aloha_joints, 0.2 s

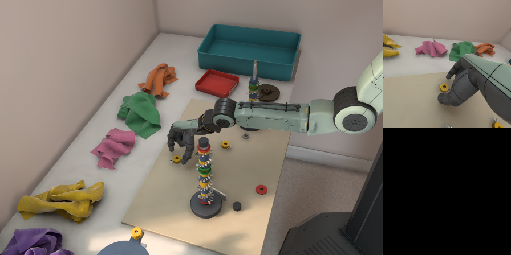R joints 45 15 71 -13 -45 52, 527 -451 52, 36 3 -93, 10 -99 0, 33, tips 20 21 149, 20 92 150, 8 53 89, -13 48 79. Torso joints 755. Camera 879 333 960, -34 -65 -68, -86 50 -5
[0.792, 0.254, 1.231, -0.223, -0.778, 0.902, 0.28, 0.020, 0.021, 0.149, 0.020, 0.092, 0.150, 0.008, 0.053, 0.089, -0.013, 0.048, 0.079, 0.755]

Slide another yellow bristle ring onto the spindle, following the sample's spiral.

[0.795, 0.263, 1.202, -0.224, -0.759, 0.903, 0.24, 0.020, 0.025, 0.149, 0.020, 0.089, 0.150, 0.008, 0.052, 0.089, -0.014, 0.048, 0.079, 0.755]
